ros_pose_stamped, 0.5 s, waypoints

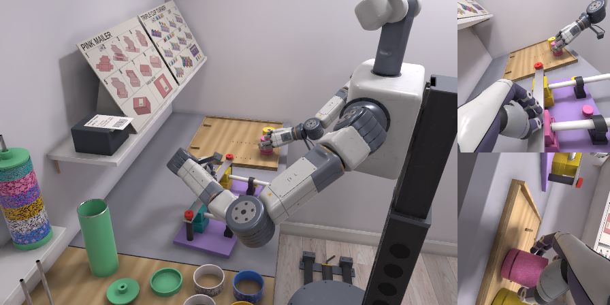R 476 -307 59, 75 -43 -50, 50 87 0, 64, tips 15 7 125, 23 86 125, 6 85 125, -10 40 66, -22 40 59. L 513 153 124, -23 -30 -93, -42 89 -18, 3, tips 16 -38 124, 24 -56 126, 6 -56 125, -10 -41 66, -21 -39 59. Base. Camera 4 1099 861, 37 -78 -50, -90 -43 1
right_pose: {position: {x: 0.4764, y: -0.3072, z: 0.0588}, orientation: {x: 0.221, y: 0.837, z: -0.129, w: 0.484}}
right_gripper: {position: 0.0636}
right_thumb: {thumb_x: 0.0151, thumb_y: 0.0070, thumb_z: 0.1246}
right_index: {index_x: 0.0234, index_y: 0.0860, index_z: 0.1255}
right_middle: {middle_x: 0.0064, middle_y: 0.0853, middle_z: 0.1255}
right_ring: {ring_x: -0.0100, ring_y: 0.0404, ring_z: 0.0659}
right_little: {little_x: -0.0216, little_y: 0.0396, little_z: 0.0590}
left_pose: {position: {x: 0.5135, y: 0.1528, z: 0.1237}, orientation: {x: 0.200, y: -0.961, z: 0.124, w: 0.146}}
left_gripper: {position: 0.0028}
left_thumb: {thumb_x: 0.0162, thumb_y: -0.0383, thumb_z: 0.1240}
left_index: {index_x: 0.0237, index_y: -0.0559, index_z: 0.1257}
left_middle: {middle_x: 0.0062, middle_y: -0.0564, middle_z: 0.1249}
left_ring: {ring_x: -0.0099, ring_y: -0.0406, ring_z: 0.0658}
left_little: {little_x: -0.0212, little_y: -0.0392, little_z: 0.0593}
base: {forward: 0.0000, left: 0.0000, turn_left: 0.000}

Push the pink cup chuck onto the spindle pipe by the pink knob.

right_pose: {position: {x: 0.4786, y: -0.3067, z: 0.0575}, orientation: {x: 0.221, y: 0.838, z: -0.130, w: 0.482}}
right_gripper: {position: 0.0521}
right_thumb: {thumb_x: 0.0152, thumb_y: 0.0089, thumb_z: 0.1246}
right_index: {index_x: 0.0233, index_y: 0.0761, index_z: 0.1255}
right_middle: {middle_x: 0.0063, middle_y: 0.0795, middle_z: 0.1255}
right_ring: {ring_x: -0.0100, ring_y: 0.0404, ring_z: 0.0658}
right_little: {little_x: -0.0214, little_y: 0.0396, little_z: 0.0591}
left_pose: {position: {x: 0.5114, y: 0.1542, z: 0.1065}, orientation: {x: 0.199, y: -0.961, z: 0.120, w: 0.152}}
left_gripper: {position: 0.0171}
left_thumb: {thumb_x: 0.0062, thumb_y: -0.0243, thumb_z: 0.1260}
left_index: {index_x: 0.0237, index_y: -0.0558, index_z: 0.1257}
left_middle: {middle_x: 0.0072, middle_y: -0.0574, middle_z: 0.1269}
left_ring: {ring_x: -0.0100, ring_y: -0.0406, ring_z: 0.0662}
left_little: {little_x: -0.0207, little_y: -0.0393, little_z: 0.0592}
